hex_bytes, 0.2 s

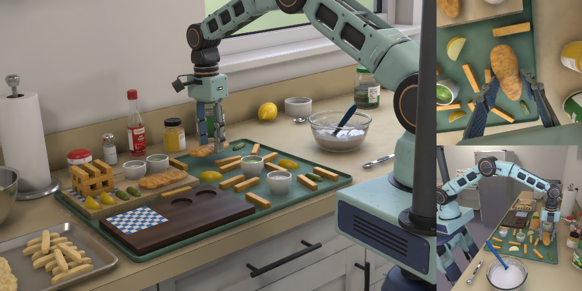R -47 487 1485, 0 100 0, -66 0 75, 50. Base. Camera 541, -2 32 95, 100 6 0

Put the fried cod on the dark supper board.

91969B71580380081FA79800800800
